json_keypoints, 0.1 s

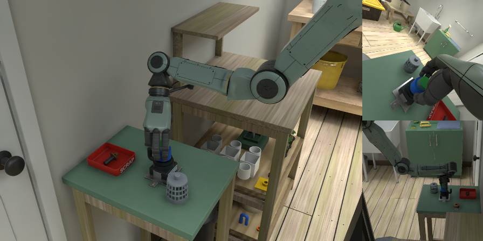R 580 0 103, 0 0 -100, -13 99 0, 55, tips 19 19 149, 31 93 150, 8 93 150, -13 49 80. Camera 328 860 772, 19 -82 -53, -97 -23 1
{"arm": {"points": [579.9, -0.1, 222.7, 585.2, -36.6, 102.6, 575.5, 37.4, 102.9], "thumb": [19.2, 19.3, 148.8], "index": [30.6, 93.0, 149.9], "middle": [7.8, 93.1, 149.7], "ring": [-13.4, 48.7, 79.8]}}

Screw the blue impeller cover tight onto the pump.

{"arm": {"points": [580.9, 0.2, 221.5, 584.2, -33.8, 101.4, 576.4, 34.6, 101.6], "thumb": [19.2, 23.3, 148.8], "index": [30.6, 89.0, 149.9], "middle": [7.8, 89.1, 149.7], "ring": [-13.4, 48.7, 79.9]}}
